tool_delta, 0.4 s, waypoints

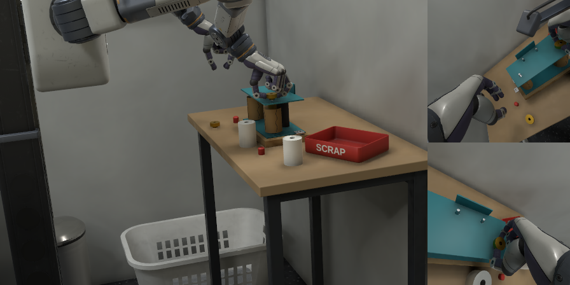R 122 425 1821, 1 100 0, 100 -1 -7, 12, tips 17 28 106, 18 65 108, 6 45 63, -10 42 56, -22 41 51. L -9 358 2036, 1 100 0, -97 1 -23, 21, tips 14 -29 124, 23 -65 125, 6 -65 125, -10 -40 66, -22 -39 60. Base. Camera 540, -2 28 96, 100 8 0

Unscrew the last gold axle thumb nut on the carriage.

R501502500501501402488t501507497i502490496m500500500r499500500l501500500 L500500501500500500501t500500500i500500500m500500500l500500500 B500500501
